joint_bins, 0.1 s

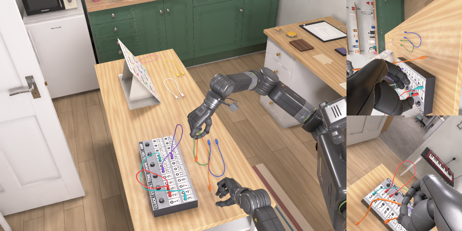R joints 130 31 -88 78 101 -76 18, 578 -95 321, 0 0 -100, 83 55 0, 0, tips 18 40 107, 19 52 109, 6 45 63, -10 43 56, -22 42 51. L joints 112 55 -85 119 93 -47 -46, 504 96 194, 68 -10 -73, 17 99 2, 24, tips 15 -27 124, 24 -66 125, 6 -66 125, -10 -41 66, -22 -39 60. Torso joints 176. Base. Camera 535 861 1213, 11 -77 -63, -99 -9 -6

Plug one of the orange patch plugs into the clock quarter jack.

127 128 128 129 127 129 128 0 128 128 128 128 128 128 128 128 128 128 128 128 128 128 128 125 116 124 134 94 124 165 64 128 128 128 128 128 128 128 128 128 128 128 128 128 128 128 128 128 128 128
